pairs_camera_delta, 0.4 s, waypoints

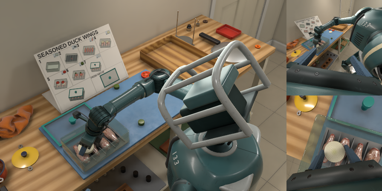R -233 205 1272, -37 62 69, 28 -63 72, 64. L -88 274 791, 20 -31 93, 92 38 -7, 110. Base. Camera 1921, 0 -75 -66

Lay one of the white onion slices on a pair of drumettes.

R: position x=+0 y=+1 z=+0 rotation rx=+0.0 ry=-0.3 rz=-0.4 grip=+10 | L: position x=+0 y=+0 z=+0 | base forward=+0 left=+0 turn_left=+0.0
